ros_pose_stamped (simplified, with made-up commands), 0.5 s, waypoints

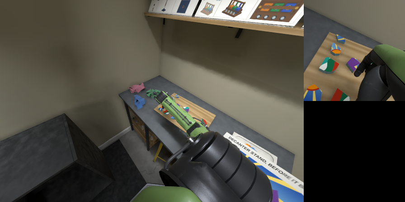R 470 -519 123, 17 -4 -98, -8 -100 2, 39, tips 15 9 124, 15 84 126, 6 43 74, -10 40 66. Base. Head -40 45. Camera 109 -51 753, 54 -45 -71, -64 -77 0
pose: {position: {x: 0.4703, y: -0.5185, z: 0.1226}, orientation: {x: 0.995, y: -0.036, z: 0.087, w: 0.015}}
gripper: {position: 0.0395}
thumb: {thumb_x: 0.0149, thumb_y: 0.0091, thumb_z: 0.1241}
index: {index_x: 0.0146, index_y: 0.0839, index_z: 0.1256}
middle: {middle_x: 0.0060, middle_y: 0.0432, middle_z: 0.0739}
ring: {ring_x: -0.0097, ring_y: 0.0403, ring_z: 0.0660}
base: {forward: 0.0000, left: 0.0000, turn_left: 0.000}
head: {pan: -0.698, tilt: 0.786}

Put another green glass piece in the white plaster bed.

pose: {position: {x: 0.4741, y: -0.5263, z: 0.1163}, orientation: {x: 0.996, y: -0.036, z: 0.085, w: 0.012}}
gripper: {position: 0.0396}
thumb: {thumb_x: 0.0150, thumb_y: 0.0096, thumb_z: 0.1249}
index: {index_x: 0.0146, index_y: 0.0841, index_z: 0.1256}
middle: {middle_x: 0.0060, middle_y: 0.0432, middle_z: 0.0740}
ring: {ring_x: -0.0097, ring_y: 0.0404, ring_z: 0.0661}
base: {forward: 0.0004, left: 0.0000, turn_left: -0.002}
head: {pan: -0.695, tilt: 0.786}
